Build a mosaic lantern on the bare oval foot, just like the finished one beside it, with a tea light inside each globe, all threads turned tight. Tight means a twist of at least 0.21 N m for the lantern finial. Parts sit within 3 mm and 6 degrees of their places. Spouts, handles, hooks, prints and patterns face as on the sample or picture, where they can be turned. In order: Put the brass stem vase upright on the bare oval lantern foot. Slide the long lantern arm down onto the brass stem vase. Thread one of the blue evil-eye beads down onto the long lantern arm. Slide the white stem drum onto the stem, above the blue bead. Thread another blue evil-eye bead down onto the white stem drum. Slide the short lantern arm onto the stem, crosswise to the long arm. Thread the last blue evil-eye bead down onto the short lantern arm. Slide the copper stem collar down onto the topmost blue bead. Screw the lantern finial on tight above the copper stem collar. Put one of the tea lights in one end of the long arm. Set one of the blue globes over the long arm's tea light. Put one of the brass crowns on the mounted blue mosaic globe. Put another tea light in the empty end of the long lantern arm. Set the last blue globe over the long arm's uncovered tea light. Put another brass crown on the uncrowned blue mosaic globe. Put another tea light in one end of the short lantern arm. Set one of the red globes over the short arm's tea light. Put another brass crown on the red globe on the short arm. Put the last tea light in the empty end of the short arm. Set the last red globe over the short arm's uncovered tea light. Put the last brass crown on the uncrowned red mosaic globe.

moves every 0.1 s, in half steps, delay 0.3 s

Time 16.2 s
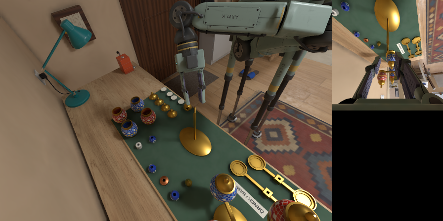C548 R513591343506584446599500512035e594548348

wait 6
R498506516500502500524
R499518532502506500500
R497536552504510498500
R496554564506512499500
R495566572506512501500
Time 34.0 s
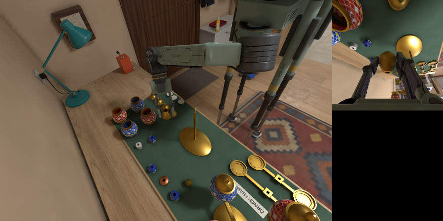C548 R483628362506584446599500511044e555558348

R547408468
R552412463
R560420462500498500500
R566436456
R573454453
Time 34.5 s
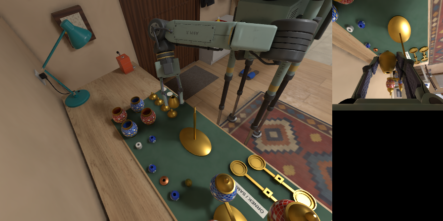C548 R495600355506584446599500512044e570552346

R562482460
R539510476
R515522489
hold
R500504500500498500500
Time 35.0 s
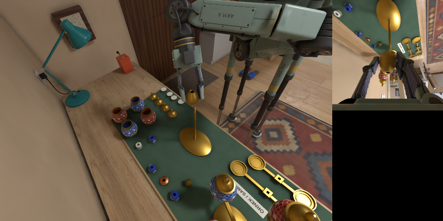C548 R512588344506584446599500512044e591550346

hold
hold
R500510500
R502520500
R502528500
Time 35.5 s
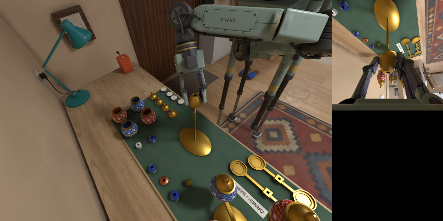C548 R513591343507584446599500513044e592551346

R500530500
R500534500
R500534500
R500534500
R500538500
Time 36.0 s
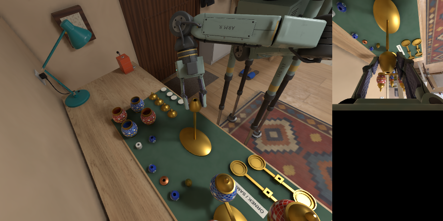C548 R513597343507584446599500513044e593553344

R500550502
R500564502e495530485
R500568500e494534483
R500568500
R500568500
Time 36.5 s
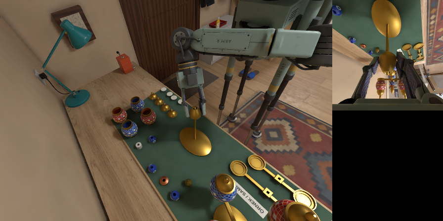C548 R513609343507584446599500513044e592557342

R500570502
R500572502
R500570500
R500570500
R502568502
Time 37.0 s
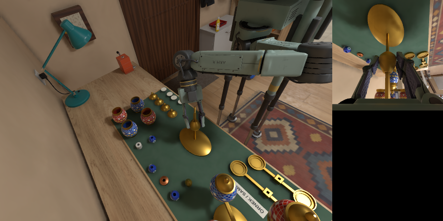C548 R513628343507584446599500513044e590565339

R502564502e491538489
R500554500
R500538500
R500522500
R500508500
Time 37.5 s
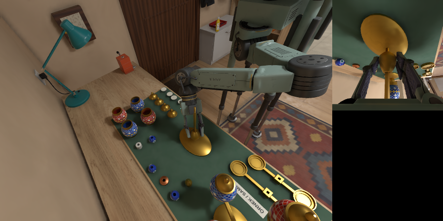C548 R513645343507584446599500513044e587573336

hold
hold
R500502500500500500513
hold
hold
R500500500
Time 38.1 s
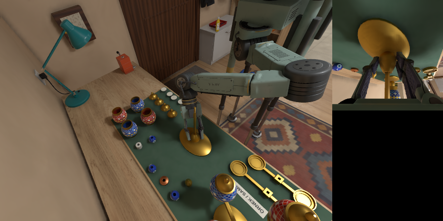C548 R513650343507584446599500513044e586577335

hold
hold
R499492506
R498480518
R497466530
R496456538
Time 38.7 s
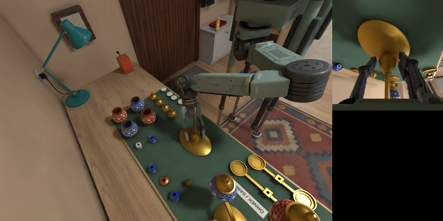C548 R513650343507584446599500513057e586577335

R512448541502498500500
R538442542506492501500
R570452529510488501500
R594474505514484501500
R604498482516482502500e630486523
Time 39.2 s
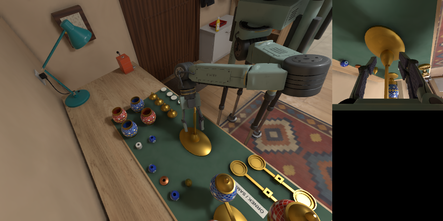C548 R513641351507584446599500513057e584572336

R608514464516482504500e643494536
R597520449514482503500
R585524434516482504500
R574524419516480506500
R563524410516480506500
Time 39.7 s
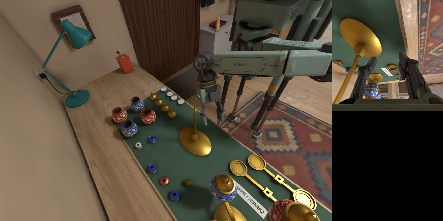C548 R533635352511589456597500525057e611568341

R549522404514480505500
R540522395514480505500
R530522392513482507500
R524520392511482507500
R518520395509484507500e491534487
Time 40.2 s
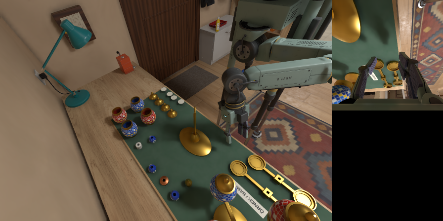C548 R554641330513595473591500542057e637577351

R514518397509484507500
R508516412507486507500
R504510434506490505500
R502506462
R498502484
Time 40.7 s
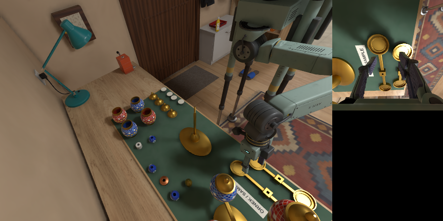C548 R561647303510599486583500556057e637585349

R496500496498500500500
R498498500
hold
hold
R500512500500500500475
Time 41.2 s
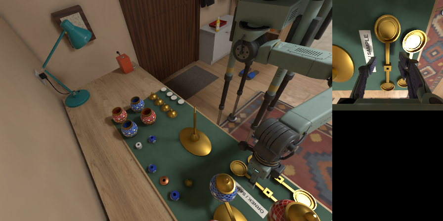C548 R562648294508599489580500560057e634587347

R500524500
R500532500
R500530500
R500526502
R500518500
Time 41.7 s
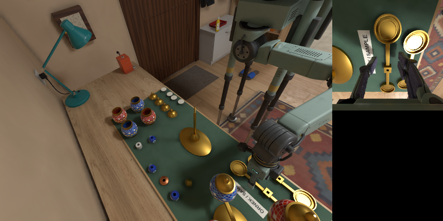C548 R562651294509599489580500560050e634588347

R500510500
hold
hold
hold
R500500500500500500474
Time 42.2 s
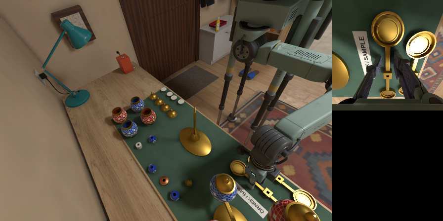C548 R562656294509599489580500560032e634591347

hold
hold
hold
hold
hold
hold
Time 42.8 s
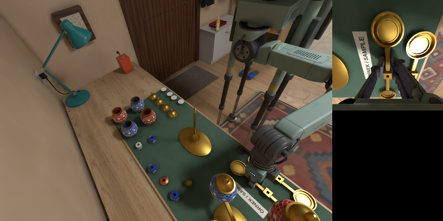C548 R562656294509599489580500560016e634591347

hold
R498490502
R497474508
R492454523
R483438547
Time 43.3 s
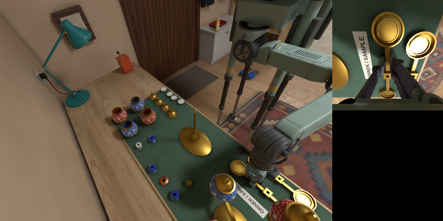C548 R562656294509599489580500560012e634591347

R476430564
R473428574
R472430580
R472430584
R472432582
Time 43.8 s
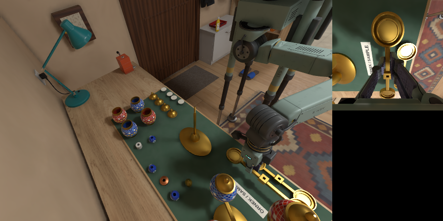C548 R558645302508599489580500560012e635585348

R470434582
R468434581500500500500e482468498
R466432583e476464498
R462432581e468456497
R459432576
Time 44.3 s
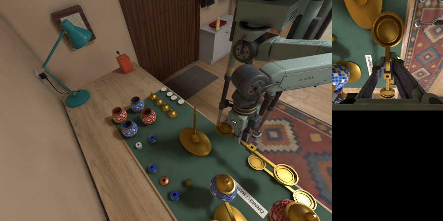C548 R550626325508599489580500560012e634574350

R453430574
R447430567
R438430558
R427432547
R419436528
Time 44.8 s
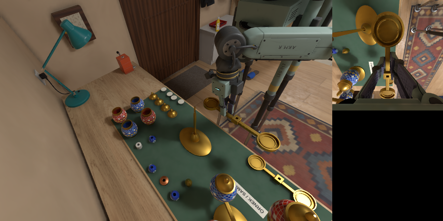C548 R540609345508599489580500560012e626563349

R411442510e401474486
R404454497e393496480
R405468489
R425486491
R454506494
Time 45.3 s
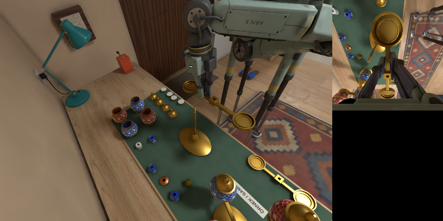C548 R520593353509599490580499560012e605552347

R478514496
R492510497
hold
hold
hold
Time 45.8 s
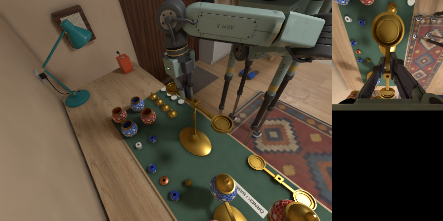C548 R505592352508599490580500560012e588552345

R502506500498498498500
R502514500
R502520500
R500520500
R500520500
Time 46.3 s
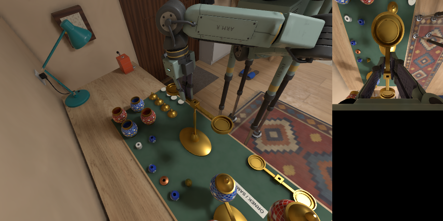C548 R506594352509599489579500561012e588552345

R500520500
R502520500
R500518500
R500518500
R500522500
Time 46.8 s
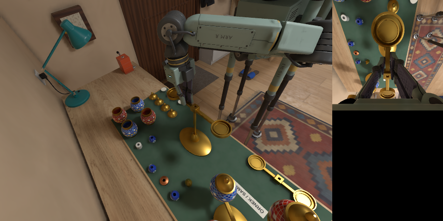C548 R506600351509599489579500561012e588555343

R500528500
R502538500
R502552500
R502564500
R500568500
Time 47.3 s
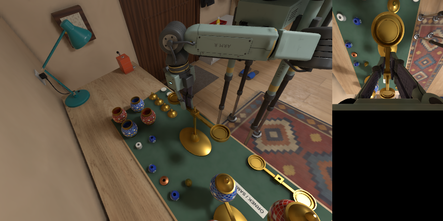C548 R505606352509599489579500561012e588557342

R500568500
R500570500
R500566500
R502562500
R502552500
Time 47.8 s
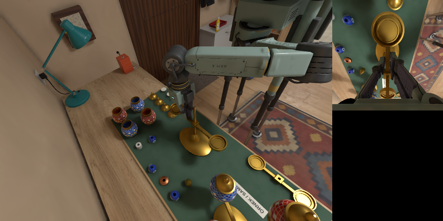C548 R506622352509599489579500561012e589565339

R502536500
R500520500
R500506500
hold
hold
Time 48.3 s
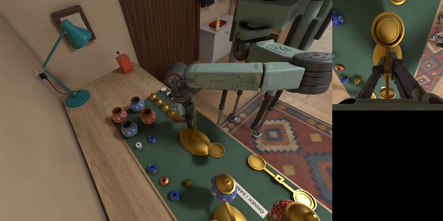C548 R506638352508599489580500561012e588571337

R500500500500500500535
hold
hold
hold
hold
hold
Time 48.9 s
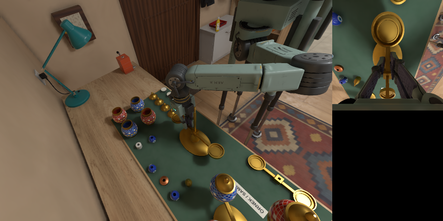C548 R506639352508599489579500561016e588572336

hold
hold
R500496500
R500482500
R496468496
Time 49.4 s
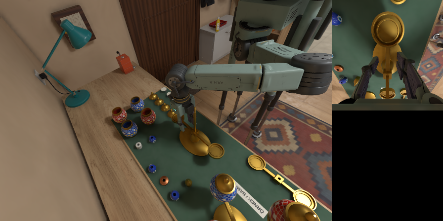C548 R506639352509599489579500561047e588572336

R480462482496502498500
R457466466492506495500
R439476446489508493500
R435490427487510491500
R445496408483512488500
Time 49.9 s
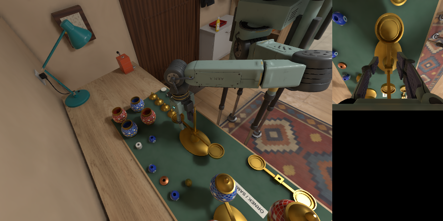C548 R504633350509599488580500560047e587569337

R460500398483512490500
R474498389483512492500
R485498388483512492500
R491500389483512492500
R492504391483514492500
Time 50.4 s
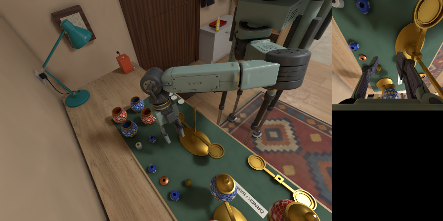C548 R490630330516596476585499553047e571568339

R495512387481514492500
R494524393480512494500
R497544409482510494500
R497560429486510495500
R498560460490508497500
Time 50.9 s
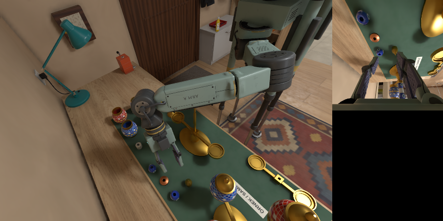C548 R487631302520590461590499543047e564570340

R500548484
R500526498
hold
hold
hold
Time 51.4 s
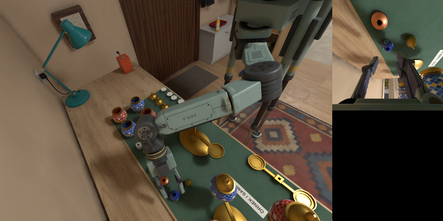C548 R486642286520585451593499538047e561577339

Re498488504
Re491468511
Re484452519
Re480446524
R500500500e477448526
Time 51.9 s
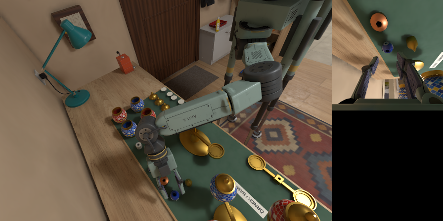C548 R487644286520585451593500537047e561577339

R500500500500500500500e475452528
Re475456530
Re477466526
hold
hold
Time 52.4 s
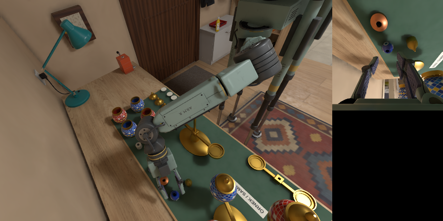C548 R486645286520585451593500537047e555564345

hold
R500514498e503514492
R500530498e508530483
R502542498e510538479
R502542500e508540479
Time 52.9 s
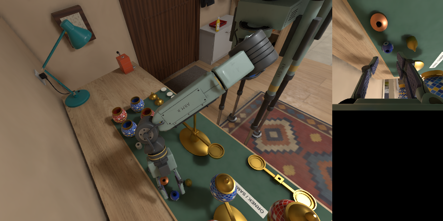C548 R486644286520585451593500537047e552560348

R500534500e506534484
R498524500e505528488
R500512500
R500504500
hold
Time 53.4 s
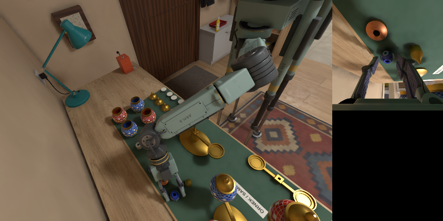C548 R487653286520585451593500537047e554568344

hold
R500500500500500500480
hold
hold
hold
hold
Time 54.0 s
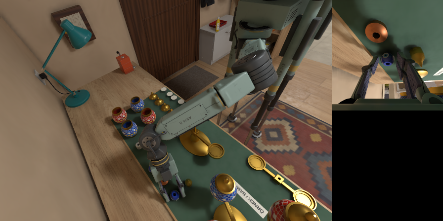C548 R487655286520585451593500537047e554570343

hold
R502492502500500500495
R503474506e515496495
R508448519e533494489
R515426534e548492486
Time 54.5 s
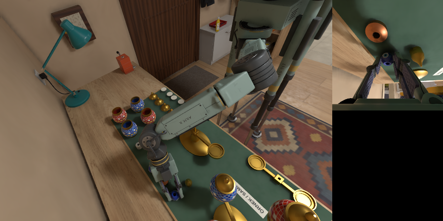C548 R487655286520585451593500537031e554570343

R522414546e555488487
R525410555e551486491
R527408557e547484494
R528406559e540474502
R528410559
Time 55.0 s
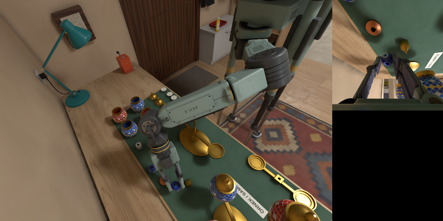C548 R489643291519585451593500537031e564568341

R526412561
R526412563e525462512
R530410565e525476508
R532412565e525472512
R532414565
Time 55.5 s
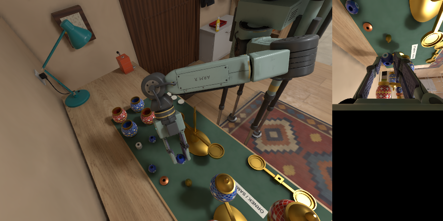C548 R496617308519585450593501537031e575559342

R532418569500496498500
R533424575
R535444580
R538472584
R532506567e516496502
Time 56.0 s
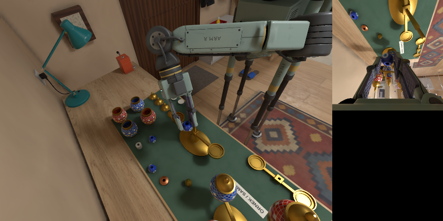C548 R504594325519584450593501538031e582550346

R518528542
R506530517
R501518506
R500504502502500500500
hold
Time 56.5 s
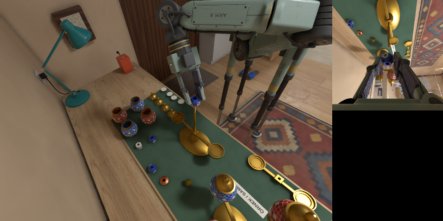C548 R512589342520584450592501538031e587545349

hold
R500506502500502500500
R500514502500506500500
R500522500
R500530500
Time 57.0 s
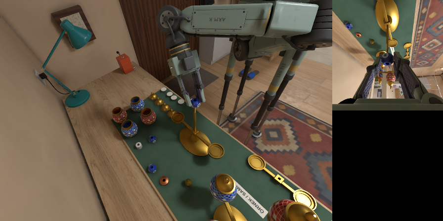C548 R512591343521585451592500538031e587546349

R500534500
R500534500
R500534500
R500536500
R500544500
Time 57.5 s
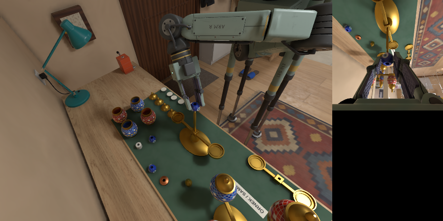C548 R512597343519585450593500536031e587548347

R500556500
R500564500
R500570500
R500572502
R500570502
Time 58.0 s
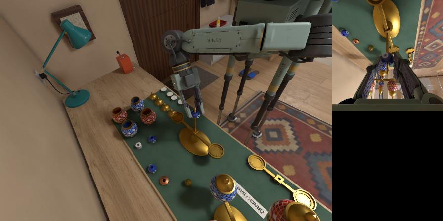C548 R512608343519585450593500536031e586552345

R500564500
R500556500
R500540500
R500524500
R500510500
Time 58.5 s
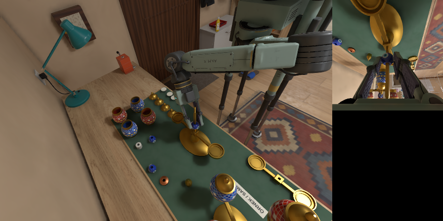C548 R512627343519585450593500536031e583559341

hold
hold
R500502500502500500514
hold
R500502500500500500500
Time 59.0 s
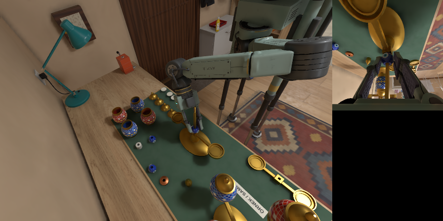C548 R512632343519584450593500536031e582562340

hold
hold
hold
R497492506
R494478516
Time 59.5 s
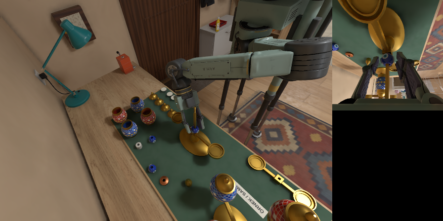C548 R512633343519585450593500536045e582562340

R489464527
R482456536500502500500
R470458545500510500500e465486511
R451468554500522500500
R439482550500532500500
R434498536500538500500
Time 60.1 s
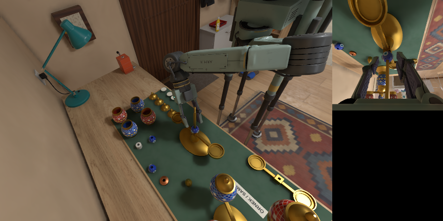C548 R510626348519585450594500535045e580559342

R436512516500538500500
R438516500500538500500
R436516492500538500500
R437516486500538500500
R438518480500540502500
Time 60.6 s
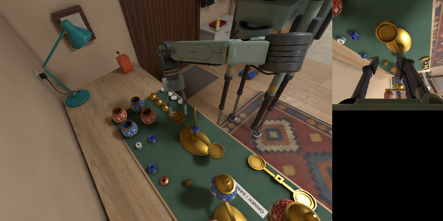C548 R497622358506585447599500512045e568558344

R438518478500540502500
R436518476500540502500
R436516474500540502500
R436516472500540502500
R438516472498538502500
